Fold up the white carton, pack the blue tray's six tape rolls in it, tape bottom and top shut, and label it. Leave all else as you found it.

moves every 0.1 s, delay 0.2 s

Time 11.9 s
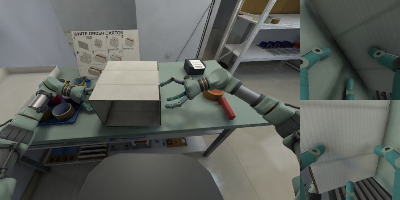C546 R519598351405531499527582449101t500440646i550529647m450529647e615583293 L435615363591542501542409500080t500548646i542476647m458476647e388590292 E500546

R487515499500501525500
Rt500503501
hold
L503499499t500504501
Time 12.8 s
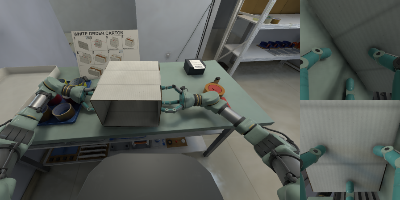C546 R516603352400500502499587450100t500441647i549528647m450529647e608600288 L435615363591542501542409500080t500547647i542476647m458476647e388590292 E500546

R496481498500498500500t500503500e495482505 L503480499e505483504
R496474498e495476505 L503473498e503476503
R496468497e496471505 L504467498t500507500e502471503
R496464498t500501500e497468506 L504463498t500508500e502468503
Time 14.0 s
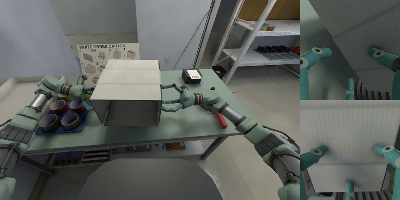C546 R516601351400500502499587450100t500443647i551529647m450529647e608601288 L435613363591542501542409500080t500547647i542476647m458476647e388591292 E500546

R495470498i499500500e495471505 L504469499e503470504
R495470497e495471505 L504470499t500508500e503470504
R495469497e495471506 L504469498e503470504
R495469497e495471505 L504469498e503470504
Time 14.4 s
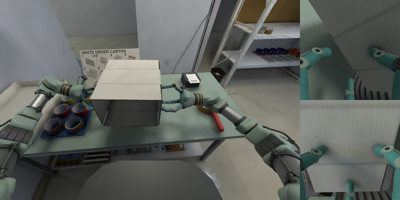C546 R516601351400500502499587450100t500442647i550529647m450529647e608601288 L435613363591542501542409500080t500548647i542476647m458476647e388591292 E500546

R495470497e495471505 L504469498e504471504
R496470497i501500500e495471505 L504469498e504471504
R496471497e494471505 L504470498e504471504
R496473498e494471505 L505473498e505471504
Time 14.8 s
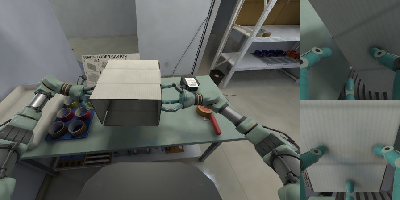C546 R516601351400500502499587450100t500442647i550529647m450529647e608601288 L435613363591542501542409500081t500549646i542476647m458476647e387591292 E500546

R496479498e493475505 L504478499e505474504
R495486498e494482505 L504485499e505482505
R495493497i501501500 Lt500506501e504490505
hold
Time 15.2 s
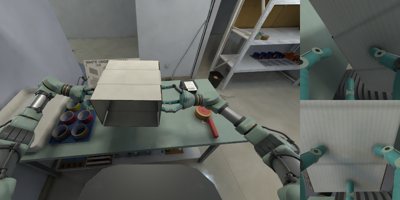C546 R516603351400500502499587450100t500442647i550529647m450529647e608600288 L435615363591542501542409500081t500549646i542476647m458476647e388591292 E500546

hold
hold
hold
hold
hold
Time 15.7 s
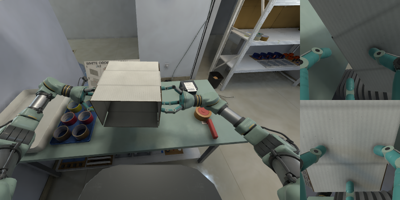C546 R516603351400500502499587450100t500442647i550529647m450529647e608600287 L435615363591542501542409500080t500548647i542476647m458476647e388591292 E500546

Rt500501500 B500499501
B499498502
B499496504
Ri500501500 L505497498 B499495504
Lt500506501 B499495505
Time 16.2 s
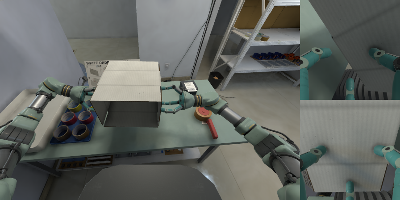C546 R516603351400500502499587450100t500442647i550529646m450529647e608600287 L435615363591542501542409500080t500548647i542476647m458476647e388591292 E500546

B499494506
Lt500506500 B498493507
Rt500499500 B498492507
B498492508
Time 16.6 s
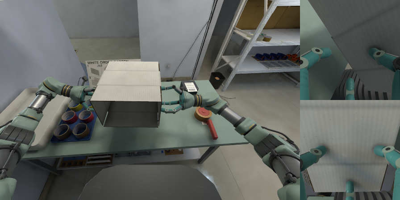C546 R516603351400500502499587450100t500443647i550530646m450529647e608600287 L435615363591542501542409500080t500547647i542476647m458476647e388591292 E500546

B498491509
Ri501500500 B498490509
B498490510
Lt500507501 B498490510
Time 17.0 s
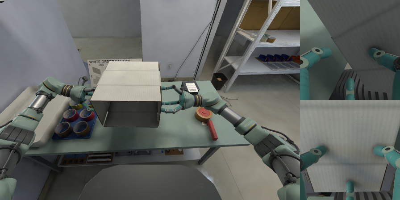C546 R516603351400500502499587450100t500442646i550529646m450529647e608600287 L435615363591542501542409500080t500547646i542476647m458476647e388591292 E500546

B497489510
B497489510
B498489511
B498489511
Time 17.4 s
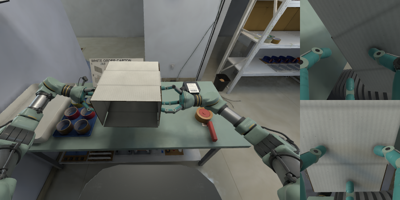C546 R516603351400500501499587450100t500442646i550529646m450529647e608600287 L435615363591542501542409500080t500547646i542476647m458476647e388591292 E500546

B498489511
B497489510
Ri501500501 B497490510
B498490510
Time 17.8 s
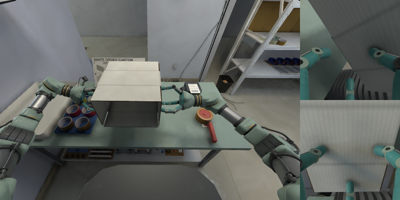C546 R516603351400500501499587450100t500442646i550529646m450529647e608600287 L435615363591542501542409500080t500548647i542476647m458476647e388591292 E500546

B498491509
B498491508
B498492508
Rt500500501i501501500 B498492508
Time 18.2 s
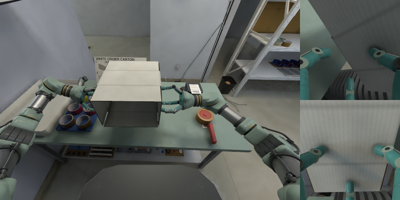C546 R516603351400500502499587450100t500442646i550529647m450529647e608600287 L435615363591542501542409500080t500548647i542476647m458476647e388591292 E500546

B498493507
B499494506
B499495505
B499495504
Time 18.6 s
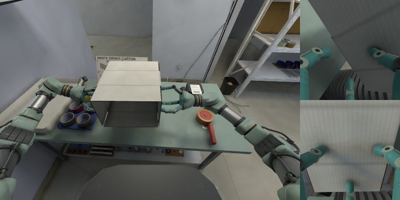C546 R516603351400500502499587450100t500442647i550529647m450529647e608600288 L435615363591542501542409500080t500547647i542476647m458476647e388591292 E500546

R495498498 B499496503
Ri500501500
B500499501
hold
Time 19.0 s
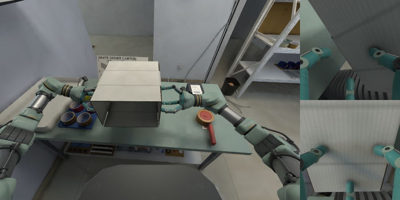C546 R516603351400500502499587450100t500442647i550529647m450529647e608600287 L435615363591542501542409500080t500547647i542476647m458476647e388591292 E500546

Ri501501500 B500499501
Rt500500499 B499498502
B499497503
Ri501501500 B499497504
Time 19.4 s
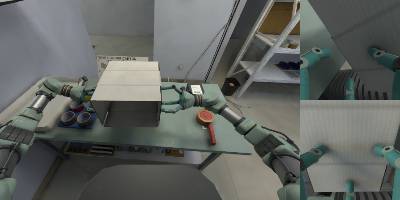C546 R516603351400500502499587450100t500442647i550529647m450529647e608600287 L435615363591542501542409500080t500547647i542476647m458476647e388591292 E500546

B499496504
B499494505
B499493506
Rt500499501 Lt500507500 B498493507
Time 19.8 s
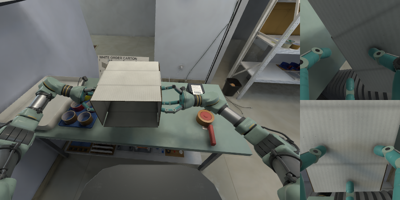C546 R516603351400500501499587450100t500442646i550529647m450529647e608600287 L435615363591542501542409500080t500547647i542476647m458476647e388591292 E500546

B498492508
B498491508
B498491509
B498491509
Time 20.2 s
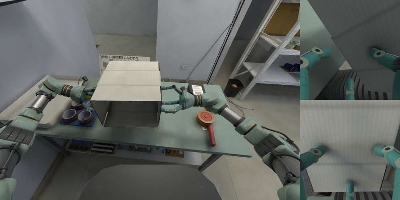C546 R516603351400500501499587450100t500442647i550529647m450529647e608600287 L435615363591542501542409500080t500547646i542476647m458476647e388591292 E500546

B498490510
B498489510
Rt500501500 B497489511
B497489511
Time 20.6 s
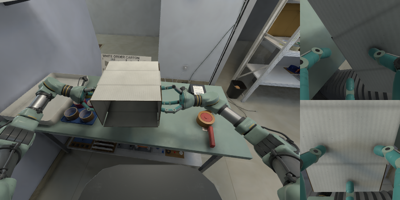C546 R516603351400500502499587450100t500441647i550529647m450529647e608600287 L435615363591542501542409500080t500548646i542476647m458476647e388591292 E500546

Lt500506501 B498489510
B498489510
B497489511
B497489511
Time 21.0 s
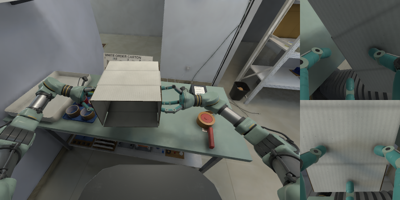C546 R516603351400500502499587450100t500442647i550529646m450529647e608600288 L435615363591542501542409500080t500547646i542476647m458476647e388591292 E500546

B498490510
Lt500507501 B498490509
B498490509
B498491509
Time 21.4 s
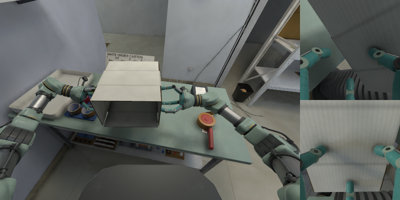C546 R516603351400500502499587450100t500442646i550530646m450529647e608600288 L435615363591542501542409500080t500547646i542476647m458476647e388591292 E500546

Ri500500501 B498492508
B498492508
B498493507
B499494506
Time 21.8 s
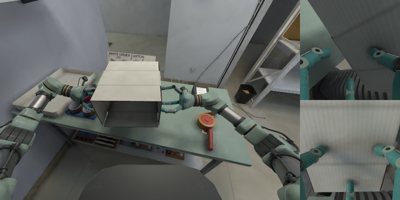C546 R516603351400500502499587450100t500442646i550530647m450529647e608600287 L435615363591542501542409500080t500547647i542476647m458476647e388591292 E500546

Rt500500501i500499500 B499495505
B499495505
B499496504
Lt500508501 B499497502
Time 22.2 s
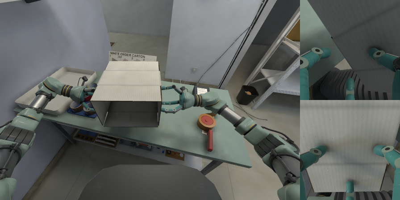C546 R516603351400500502499587450100t500442647i550529647m450529647e608600287 L435615363591542501542409500080t500547647i542476647m458476647e388591292 E500546

Rt500501500
B500499501
hold
Lt500507500 B500498502
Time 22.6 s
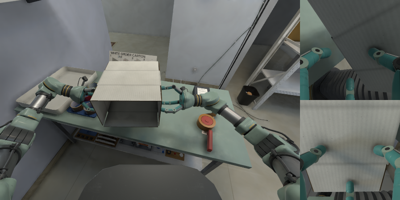C546 R516603351400500502499587450100t500441647i550529647m450529647e608600288 L435615363591542501542409500080t500547647i542476647m458476647e388591292 E500546

B499497503
Rt500502500 B499496504
B499495505
Ri500500499 B498493506
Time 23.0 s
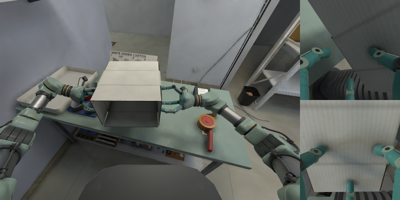C546 R516603351400500502499587450100t500442647i551529647m450529647e608600287 L435615363591542501542409500080t500547646i542476647m458476647e388591292 E500546

B498492508
Rt500501500 B498491508
B498491509
Ri499499501 B498490509
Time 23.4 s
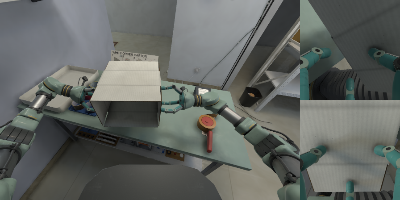C546 R516603351400500501499587450100t500442647i551529646m450529647e608600287 L435615363591542501542409500080t500547646i542476647m458476647e388591292 E500546

B498490510
Rt500501500 B498489510
B497489511
B497489511
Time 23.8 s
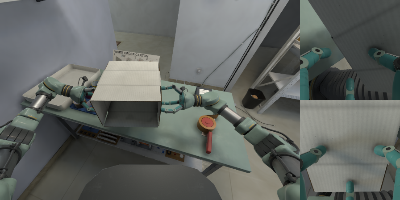C546 R516603351400500501499587450100t500442647i551529646m450529647e608600287 L435615363591542501542409500080t500547646i542476647m458476647e388591292 E500546

B497490510
Ri499499501 B498490509
B498490509
B498491509
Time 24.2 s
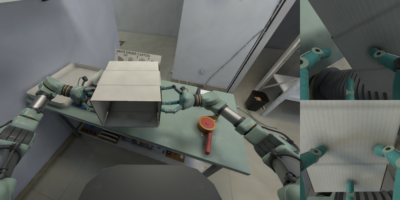C546 R516603351400500501499587450100t500442646i551529646m450529647e608600287 L435615363591542501542409500080t500547646i542476647m458476647e387591292 E500546

B498492508
B499493507
B499494506
Ri499498500 B499495505
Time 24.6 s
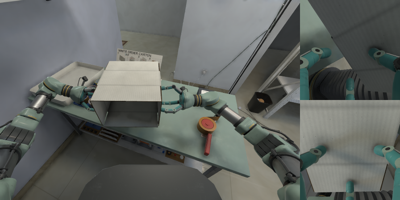C546 R516603351400500502499587450100t500442646i551529647m450529647e608600287 L435615363591542501542409500080t500548646i542476647m458476647e388591292 E500546

B499496504
B499497503
Ri498498500
hold
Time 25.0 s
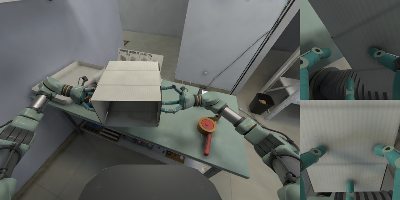C546 R516603351400500502499587450100t500442646i551529647m450529647e608600287 L435615363591542501542409500080t500548646i542476647m458476647e388591292 E500546

hold
R496498498499499500500 L504498498
R501494498492500500500 L509497498
R506491497485501499500 L515496496
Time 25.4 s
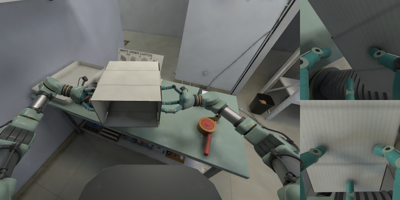C546 R516603351400500501499587450100t500442646i550529646m450529647e608600288 L435615363591542501542409500080t500548646i542476647m458476647e388591292 E500546

R511487497479502499500 L520496495t500506501
R512486496477502499500 L522496494
R512487497476503498500 L522497494
R511488498476503498500t500502501 L521497495
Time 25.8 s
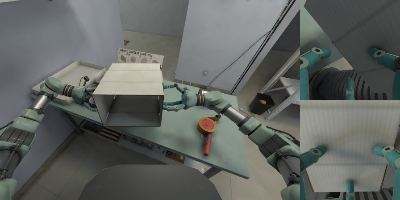C546 R519600351400501504498576435100t500442646i550529646m449529647e612598286 L439615362591542501542409500080t500547646i542476647m458476647e388592291 E500546

R511490500476504497500 L521498495500500500500
R510491501476505496500i499498501 L520500494t500508501
R510491502476506495500 L520500493
R509492502476506494500t500501500 L520501493t500509501
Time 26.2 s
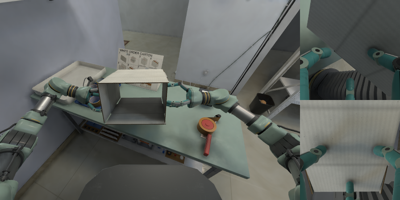C546 R524597352401505509495556417100t500442647i550529647m449529647e617592284 L444615361591542501542409500079t500546647i542476647m458476647e389595290 E500546

R509495504477505493500i500499500m502500500 L520503493500500501500
R509499506478505491500 L520506492t500510500
R508504508478504489500 L520510492500499501500
R508508510479504487500 L521514491t500511500
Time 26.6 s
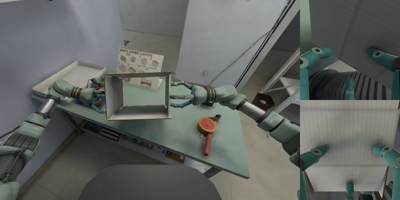C546 R528596353402514513492534406100t500443647i549528647m449529646e621585284 L449616360591542501542409501079t500545646i542476647m458476647e390598288 E500546

R508511511479504486500i501500500 L521516490500498501500
R508512512479503485500i501501500m503500501 L521517489t500512501
R507512512480502484500 L521515488501498501500t500512501
R506511513482501482500t500500499 L522514487501498502500
